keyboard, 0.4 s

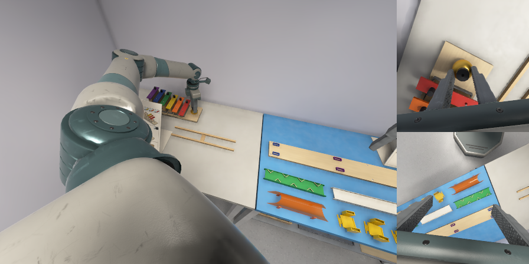R 422 281 127, 0 100 0, -63 0 78, 128. L -29 712 732, 0 100 0, 32 0 -95, 37. Base. Head 51 52. Camera 1549, 0 80 61, 100 0 0

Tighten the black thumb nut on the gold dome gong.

L> q1 x37
